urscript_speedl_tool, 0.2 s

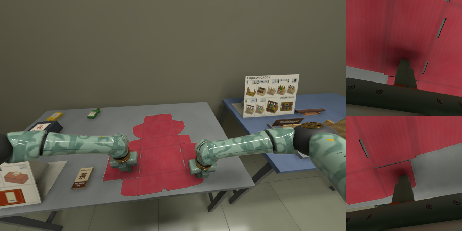R 124 589 245, -1 100 1, 99 1 14, 0. L -221 589 273, -1 100 -1, 99 1 14, 0. Base. Camera 604, 0 64 77, 100 0 0

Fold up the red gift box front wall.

speedl(in_tool([0.011, 0.005, 0.000, 0.01, 0.00, 0.23]), a=5) # right
rq_move(255) # right
speedl(in_tool([0.085, 0.027, 0.000, 0.03, -0.01, 0.22]), a=5) # left
rq_move(255) # left
set_base([0.000, 0.000, 0.00])
